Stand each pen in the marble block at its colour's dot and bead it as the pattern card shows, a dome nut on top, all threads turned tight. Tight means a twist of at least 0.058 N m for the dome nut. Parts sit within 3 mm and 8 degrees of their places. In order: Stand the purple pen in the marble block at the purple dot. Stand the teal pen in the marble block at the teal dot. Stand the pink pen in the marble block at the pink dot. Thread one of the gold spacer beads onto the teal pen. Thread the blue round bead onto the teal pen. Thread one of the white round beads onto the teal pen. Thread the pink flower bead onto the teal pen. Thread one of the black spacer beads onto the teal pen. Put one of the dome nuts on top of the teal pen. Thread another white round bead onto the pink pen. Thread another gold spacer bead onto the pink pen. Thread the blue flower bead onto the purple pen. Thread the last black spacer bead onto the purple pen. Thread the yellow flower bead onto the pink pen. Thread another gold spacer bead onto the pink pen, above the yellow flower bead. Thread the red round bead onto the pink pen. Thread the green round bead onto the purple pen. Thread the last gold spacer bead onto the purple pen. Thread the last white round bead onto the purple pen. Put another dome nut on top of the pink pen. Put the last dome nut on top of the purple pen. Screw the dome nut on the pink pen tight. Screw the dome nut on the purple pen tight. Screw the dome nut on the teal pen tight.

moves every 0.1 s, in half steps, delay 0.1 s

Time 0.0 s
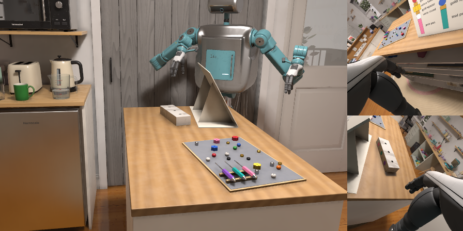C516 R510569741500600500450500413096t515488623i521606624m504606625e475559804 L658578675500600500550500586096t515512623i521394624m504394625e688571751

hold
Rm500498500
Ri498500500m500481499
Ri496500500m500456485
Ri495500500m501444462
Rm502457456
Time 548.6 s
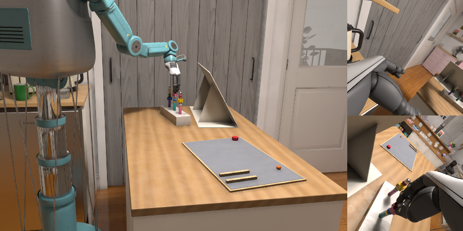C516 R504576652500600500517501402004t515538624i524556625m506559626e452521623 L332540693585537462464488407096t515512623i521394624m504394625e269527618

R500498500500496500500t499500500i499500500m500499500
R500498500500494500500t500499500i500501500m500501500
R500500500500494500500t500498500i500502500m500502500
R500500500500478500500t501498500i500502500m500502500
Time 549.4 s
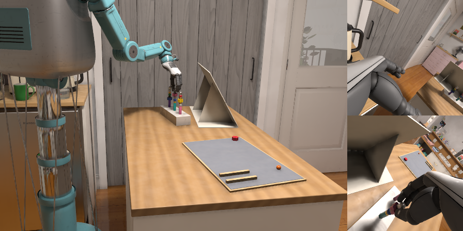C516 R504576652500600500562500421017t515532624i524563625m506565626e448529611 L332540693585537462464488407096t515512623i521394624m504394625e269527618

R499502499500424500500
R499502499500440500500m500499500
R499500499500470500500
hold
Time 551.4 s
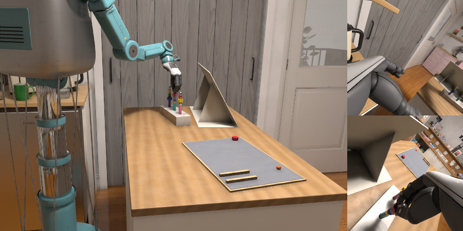C516 R505576652499600501527501404004t513538623i524554624m506559625e450523621 L332540693585537462464488407096t515512623i521394624m504394625e269527618

R497498500500524500500t505518493i498495498m499487494
Rt506520492i498494498m499485493
R499498501t506521491i498493497m499484492
Rt506520492m499485493
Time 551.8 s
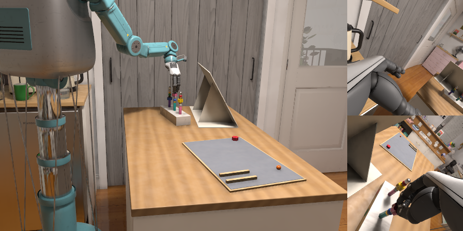C516 R504576652499600500517500401003t513538623i524554624m507559625e452520623 L332540693585537462464488407096t515512623i521394624m504394625e269527618

Rt506519492i498492497
Rt505512496i499496499m499488495
Rt506513496
Rt506514495i498495498m500488494
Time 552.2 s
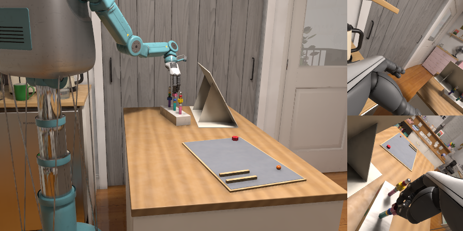C516 R504576652499600500517500401004t514538623i524555625m506559626e452520623 L332540693585537462464488407096t515512623i521394624m504394625e269527618

Rt505516494i498494498
R500498500500498500500t502508497i499497499m499494497
R500498500500496500500t500499500i501500500m501500500
R499498501500494500500i500501500m501501500
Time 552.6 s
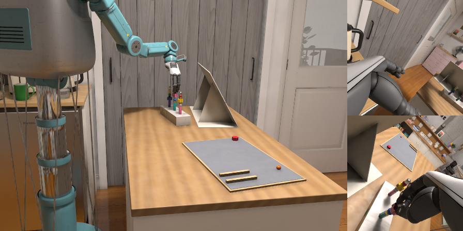C516 R504576652499600500519500402005t514537624i524555625m506559626e451521623 L332540693585537462464488407096t515512623i521394624m504394625e269527618

R499498501500494500500t500498500i500502500m501502500
R500500500500476500500t500498500i500502500m500502500
R501500499500446500500t500497500i500503500m500503500e485540449
R499502499500424500500t501495500i500506500m500504499
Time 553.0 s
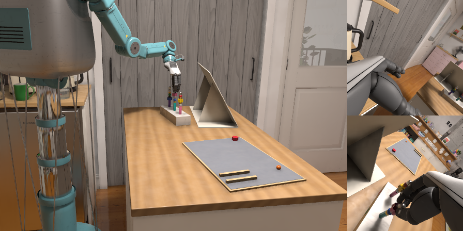C516 R505576652500600500538500408010t514534624i524558625m507562626e449525618 L332540693585537462464488407096t515512623i521394624m504394625e269527618

R497502497500416500500m500502499
R497500497500416500500
R499500499500418500500
R499500499500418500500e510518409
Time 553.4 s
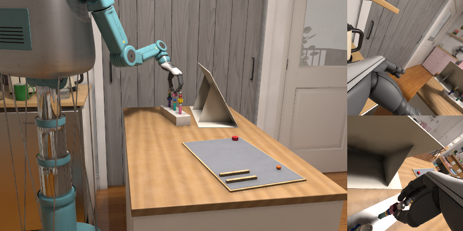C516 R504576651500600500585500447018t514531624i524563625m507564625e447533601 L332540693585537462464488407096t515512623i521394624m504394625e269527618

R500500497500416500500
R500500497501434501500t501499501
R500500500501468501500
R501500501
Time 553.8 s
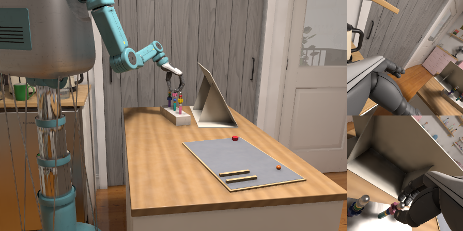C516 R504576651500600499599500490019t515530624i524563625m507564625e450535586 L332540692585537462464488407096t515512623i521394624m504394625e269527618

hold
hold
hold
hold
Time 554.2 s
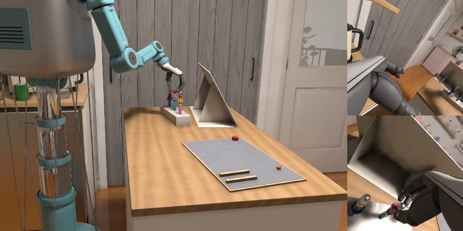C516 R504576651500600500599500490019t515530625i524563625m507564625e451535586 L332540693585537462464488407096t515512623i521394624m504394625e269527618

R501502499
hold
hold
hold
R499500501500502500500t500506500i500496501m500496501
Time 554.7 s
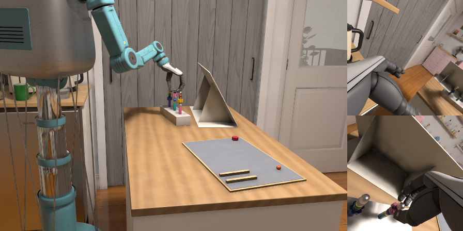C516 R504576651499600500599500489019t515530625i524563625m507564625e451535586 L332540693585537462464488407096t515512623i521394624m504394625e269527618

R497500503500506500500
R499500501500508500500t500506500i499495500m500495500
R500500500500508500500m500496499
R500500500500506500500t500507498i499495499m500495498
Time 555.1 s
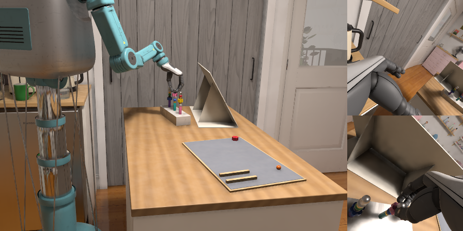C516 R504576651499600500599500485009t515535625i524559626m507559626e450535588 L332540693585537462464488407096t515512623i521394624m504394625e269527618

R500500500500506500500t501515494i499492497m499493496
R500500500500508500500t502522491i498489496m499490495
R500500500500514500500t502519492m499491496
R503500500500548500500
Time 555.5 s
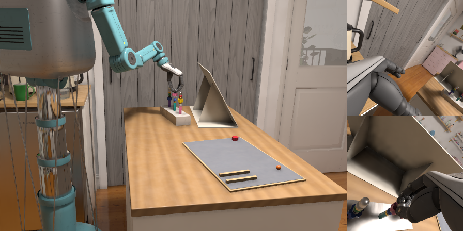C516 R504576651500600500598500478004t515538624i524557625m506558625e449535590 L332540693585537462464488407096t515512623i521394624m504394625e269527618

R503500500500586500500t503519492
R500500503500604500500t503518493m500490496e495472609
R500498503500608500500
R503498500500608500500
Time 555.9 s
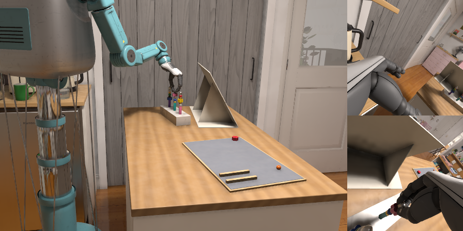C516 R504576651500600501561501420003t511538623i523554624m507559626e448529611 L332540693585537462464488407096t515512623i521394624m504394625e269527618

R500498500499600501500t508517494i499495498
R499498501499562501500t510515494m499490495
R499498501500522500500t510514495i499497499
Rt510513496m498491496
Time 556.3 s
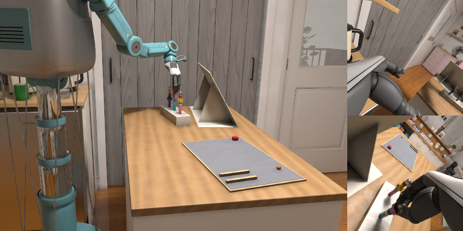C516 R504576652499600500517501402003t511538623i524554624m507559626e452521623 L332540693585537462464488407096t515512623i521394624m504394625e269527618

Rm498490496
hold
Ri499495498m500490495
hold
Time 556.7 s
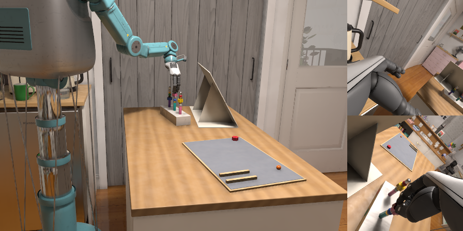C516 R504576652499600501518501402002t518539624i524554625m506559625e452521623 L332540693585537462464488407096t515512623i521394624m504394625e269527618

Rt501507498i499497499m500494498
R500498500500498500500t500501500i499500500m500499500
R500500500500494500500t499499500i500501500m499501500
R500500500500492500500t500499500i500502500m500502500
R499500499500480500500t500498499i500503500
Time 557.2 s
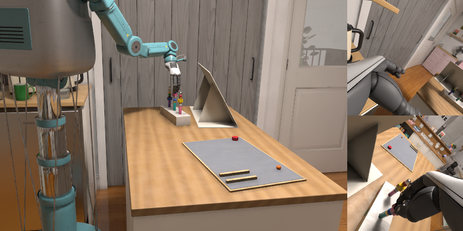C516 R504576652499600500521501402005t518537624i524555625m505560626e451521622 L332540693585537462464488407096t515512623i521394624m504394625e269527618

R499500499500450500500t500498499i500504500m500502499
R499500499500424500500t499494500i500507501m500505500
R499500499500412500500t498495501m500504500e484548415
R499500499501410499500t498496501m501501500
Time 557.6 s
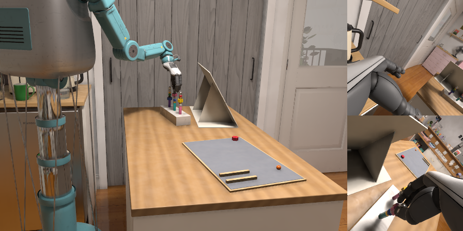C516 R504576651499600500558501418014t517533624i524561625m505564625e447530610 L332540693585537462464488407096t515512623i521394624m504394625e269527618

R499502499501410499500
R499500499500424500500t499499500i500501500
R499500499500458500500
R500500500
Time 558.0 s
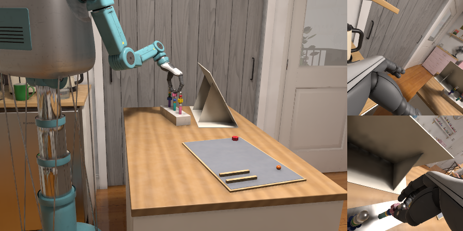C516 R504576651500600500593500464018t516531624i524563626m506564625e448535594 L332540692585537462464488407096t515512623i521394624m504394625e269527618

hold
Rt500499500
R500500500500502500500t500504500i500495500m500495500
R499500499500504500500
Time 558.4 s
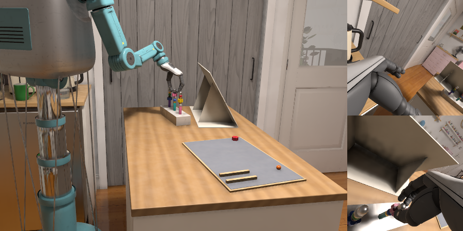C516 R504576651500600500594500466018t515530624i524564626m506564625e447535594 L332540693585537462464488407096t515512623i521394624m504394625e269527618

R497500500500506500500t500505500i500494500m500495500
R499500501500508500500t500504500i500495500m500495500
R500500500500508500500t500504500
R500500500500508500500t500508497i499496498m500496498
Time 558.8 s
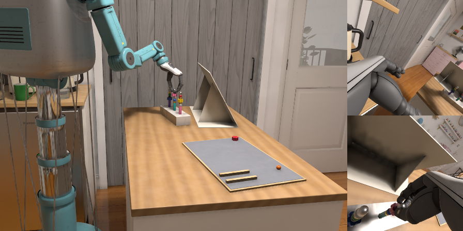C516 R504576651500600500592500462008t515534625i524557626m506558626e447535596 L332540693585537462464488407096t515512623i521394624m504394625e269527618

R500500500500506500500t502518493i498492496m499492495
R501500501500506500500t502521492i498491496m499491495
R503500500500520500500t502517493i499493497
R503500500500550500500t501514495i499494498
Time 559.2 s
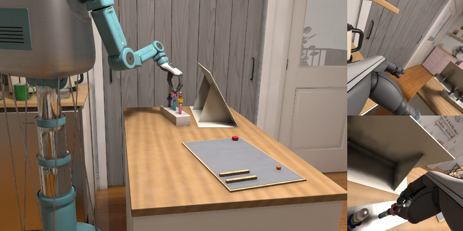C516 R504576651500600500590500456004t516538624i523555625m506558625e447534598 L332540693585537462464488407096t515512623i521394624m504394625e269527618

R501500501500574500500t500512496m500492497e504474577
R501498501500582500500t501512496i499495499
R501500501499584501500i499496499
R501500501499586501500
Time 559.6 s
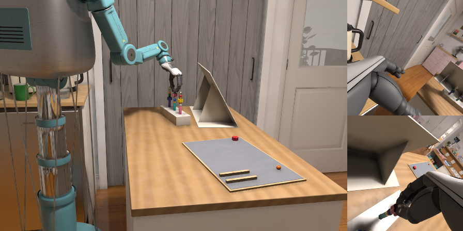C516 R504576651500600501555501417004t513537624i524554625m506558626e448527615 L332540693585537462464488407096t515512623i521394624m504394625e269527618

R500498500500572500500t505511497i499497499m500492496
R500498500500538500500t506510497i499498499
R500498500500512500500t507510497
Rt507511496m499490495
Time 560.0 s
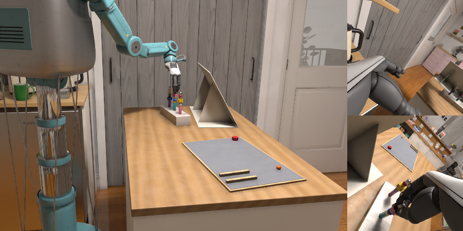C516 R505576652499600500518500402004t512538623i524553625m506559626e452520623 L332540693585537462464488407096t515512623i521394624m504394625e269527618

Rt507512496i499497499m499489495
Rt502508497i499498499m500493497
Rt498501500i500499500m501499500
Rt496499500i500501500m501501500
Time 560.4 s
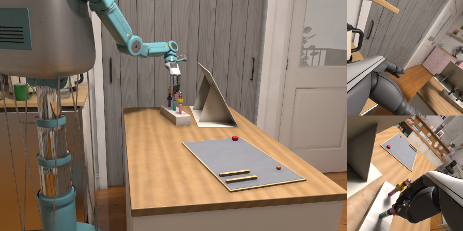C516 R505576652499600500517500401003t516538624i523553624m506559626e452520623 L332540693585537462464488407096t515512623i521394624m504394625e269527618

Rt497498500i500503500m500502500
Rt498498499i500503500
Rt499498499i500504500m500502499
Rt501493500i501508501m500506499
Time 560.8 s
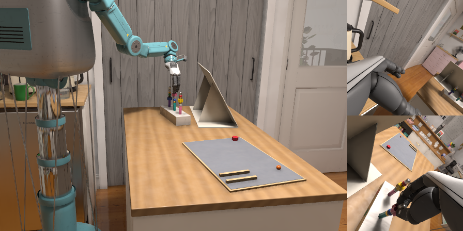C516 R504576652499600500517500401009t512535624i523556624m507562626e452520623 L332540693585537462464488407096t515512623i521394624m504394625e269527618

Ri500508501m500505500
Rt502495501i500507501m500502500
hold
hold
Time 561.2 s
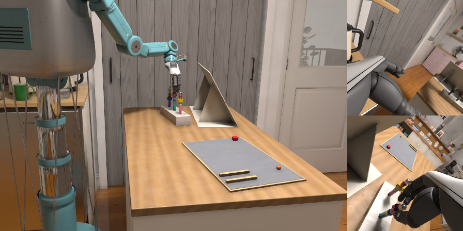C516 R504576652499600500517500401022t514528624i524564625m507566626e452520623 L332540693585537462464488407096t515512623i521394624m504394625e269527618

Rt501500500
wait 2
R497500500t500504500i500495500m500495500
hold
R497500500t500504500i500494500m500495500
Rt500504500i500494500m500494500
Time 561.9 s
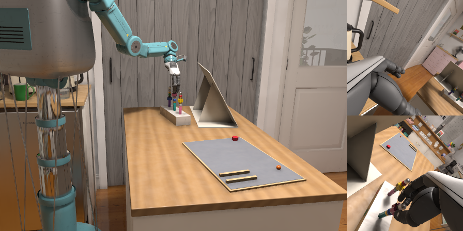C516 R504576651499600500517500401015t515531624i524561626m507561626e451521623 L332540693585537462464488407096t515512623i521394624m504394625e269527618

R501500499i500494500m500494500
R504500499t500504501i500494500m500494500
Rt500499500i500494499m500499499
R501500501t501503499i500498499m500498499
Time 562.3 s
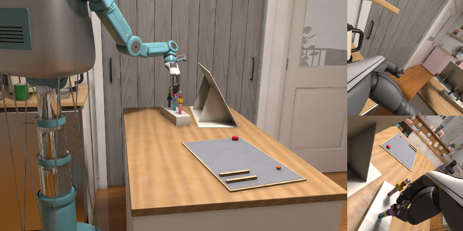C516 R504576651500600500517500401008t515533625i524555626m507557626e452521623 L332540693585537462464488407096t515512623i521394624m504394625e269527618

Rt501508497i499498499m499497498
Rt501510497
R500500500t501508498i499498499
Rt501508498i499496498m500496498
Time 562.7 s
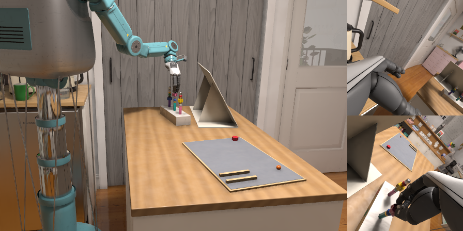C516 R504576651499600500517500401006t515534624i524555626m506556625e452520623 L332540693585537462464488407096t515512623i521394624m504394625e269527618

hold
R499500501
hold
hold
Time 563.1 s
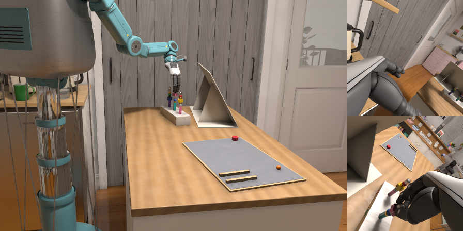C516 R504576652499600500517500401006t515535624i524555625m506556625e452520623 L332540693585537462464488407096t515512623i521394624m504394625e269527618

hold
Rt500506498i499497499m500497499
Rt500502500i500499500m500499500
Rt500499500i500501500m500501500
Rt500499500i500501500m500501500
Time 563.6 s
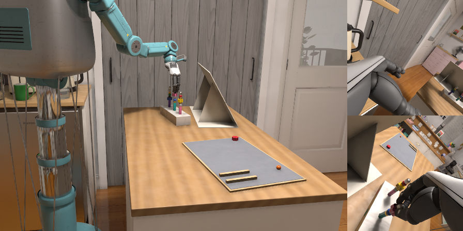C516 R504576652499600500517500401008t515533625i524556625m506557625e452520623 L332540693585537462464488407096t515512623i521394624m504394625e269527618

Rt500498500i500502500m500502500
Rt500498500i500503500m500503500
Rt500495500i500506500m500507500
Ri500508500m500507500
Rt500497500
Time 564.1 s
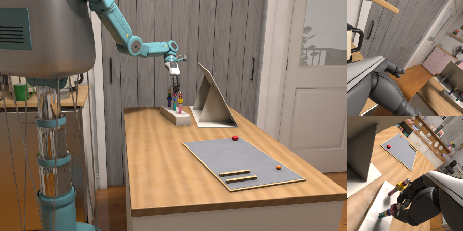C516 R504576652499600500517500401018t515529624i524561625m506563625e452520623 L332540693585537462464488407096t515512623i521394624m504394625e269527618

hold
hold
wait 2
R500500503t501506500i500495500m500495500
hold
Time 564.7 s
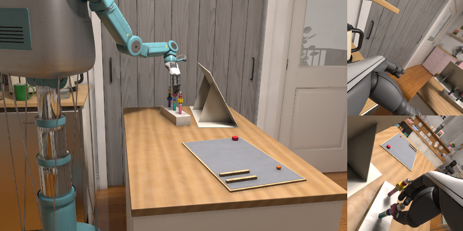C516 R504576652499600500517500401021t515529625i524564626m506565625e452520623 L332540693585537462464488407096t515512623i521394624m504394625e269527618

R500500503t500506500i500494500m500495500
Rt500505500i500494500m500494500
R500500497t500504500i500494500m500495500
Rt500505500i500494500m500494500
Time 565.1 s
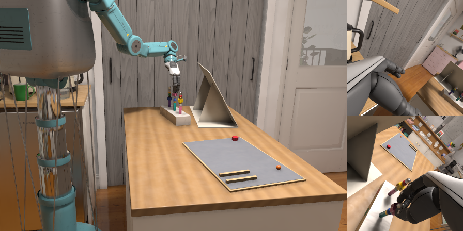C516 R504576652500600500517500401008t515535625i524557626m506558626e452520624 L332540693585537462464488407096t515512623i521394624m504394625e269527618

R500500497t500502499i499498499m500498499
Rt500506498i499498499m500498499
Rt501511496i499496498m500496497
Rt501512496i499495498
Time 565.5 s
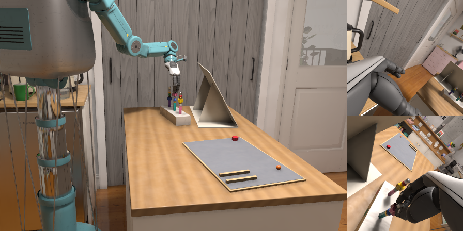C516 R504576652499600500517500401006t515536624i524556626m507557626e452521623 L332540693585537462464488407096t515512623i521394624m504394625e269527618

Rm499495497
Rt501507498i499497499m499496499
Rt500501500i500499500m500499500
Rt500498500i500501500m501501500
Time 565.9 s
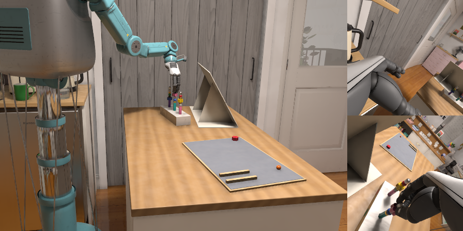C516 R504576652499600500517500401006t515536624i524556626m506557626e452520623 L332540693585537462464488407096t515512623i521394624m504394625e269527618

Rt500498500i500502500m501502500
Rt500498500i500503500m500503500
Rt500497500i500503500m500503500
Rt500493500i500508500m500507500
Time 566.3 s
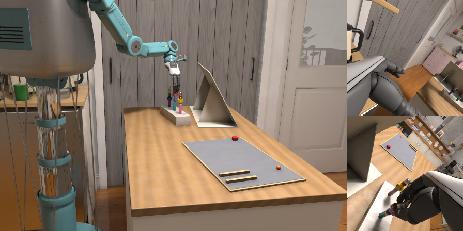C516 R504576652499600500517500401011t515533624i524559626m507560626e452520623 L332540693585537462464488407096t515512623i521394624m504394625e269527618

Rt500495500i499506500
hold
hold
hold
hold
